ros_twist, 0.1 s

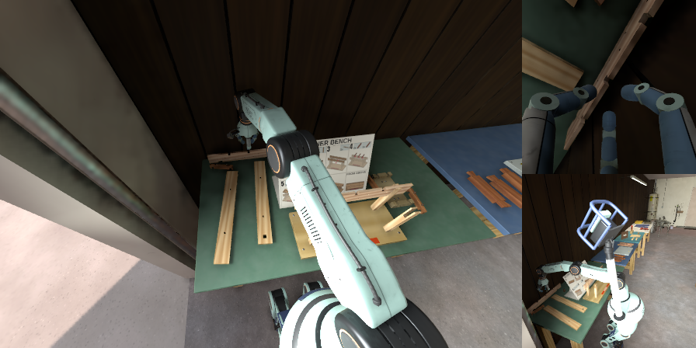R 706 148 119, 16 0 -99, 99 -2 16, 34, tips 0 -25 146, 22 13 146, -22 13 147. Base. Head -10 52. Camera 48 197 709, 61 -11 -79, -17 -99 0

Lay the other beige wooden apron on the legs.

twist: {linear: {x: 0.014, y: 0.009, z: -0.074}, angular: {x: 0.00, y: 0.00, z: 0.00}}
gripper: {position: 0.034}
thumb: {thumb_x: 0.000, thumb_y: 0.000, thumb_z: 0.000}
index: {index_x: 0.000, index_y: 0.000, index_z: 0.000}
middle: {middle_x: 0.000, middle_y: 0.000, middle_z: 0.000}
cmd_vel: {linear: {x: 0.000, y: 0.000}, angular: {z: 0.00}}
head: {pan: 0.00, tilt: 0.00}
